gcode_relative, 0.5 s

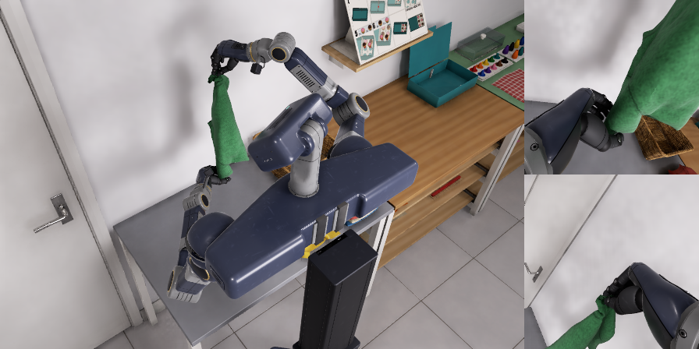R 616 -142 1503, 44 31 -85, 69 48 53, 0, tips 14 39 125, 22 49 125, 2 47 126, -12 47 122, -28 49 109. L 584 -111 1080, 7 -88 -46, -100 -8 1, 41, tips 15 -16 125, 21 -72 125, 4 -73 125, -12 -71 121, -28 -67 109. Base. Camera -496 506 2389, 55 -41 -73, -60 -80 0

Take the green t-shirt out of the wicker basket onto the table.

T1 G91 G1 X0.0 Y0.0 Z0.0 A0.0 B0.0 C0.0 S0.3
T2 G91 G1 X0.0 Y0.0 Z0.0 A0.0 B0.0 C0.0 S21.2
T2 M100 (thumb) 0.1 -9.0 0.1
T2 M100 (index) 0.0 8.1 0.0
T2 M100 (middle) 0.0 8.1 0.0
T2 M100 (ring) 0.0 8.1 0.0
T2 M100 (little) -0.2 8.2 0.0
